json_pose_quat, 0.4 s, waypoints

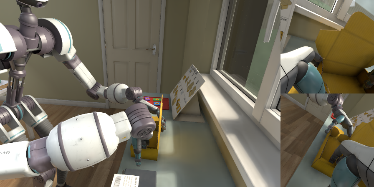R 722 -151 842, 3 -5 -100, -4 100 -5, 47, tips 22 12 153, 21 104 154, 8 53 87. L 713 61 838, 13 -81 -57, -99 -15 -1, 119, tips 23 12 152, 29 -133 152, 7 -123 156. Base. Camera 858 -682 1346, -24 89 -39, 96 27 1
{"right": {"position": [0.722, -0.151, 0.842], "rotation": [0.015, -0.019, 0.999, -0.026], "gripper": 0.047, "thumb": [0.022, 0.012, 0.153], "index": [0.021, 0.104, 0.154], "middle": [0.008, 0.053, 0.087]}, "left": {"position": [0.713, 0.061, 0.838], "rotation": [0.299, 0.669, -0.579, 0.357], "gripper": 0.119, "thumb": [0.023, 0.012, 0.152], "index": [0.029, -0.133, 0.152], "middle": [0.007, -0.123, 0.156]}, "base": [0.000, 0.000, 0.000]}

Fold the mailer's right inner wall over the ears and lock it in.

{"right": {"position": [0.720, -0.154, 0.837], "rotation": [-0.003, -0.024, 0.998, -0.050], "middle": [0.009, 0.054, 0.096]}, "left": {"position": [0.715, 0.063, 0.836], "rotation": [0.302, 0.671, -0.580, 0.349], "gripper": 0.105, "thumb": [0.020, -0.003, 0.154], "index": [0.029, -0.107, 0.158], "middle": [0.006, -0.100, 0.155]}}
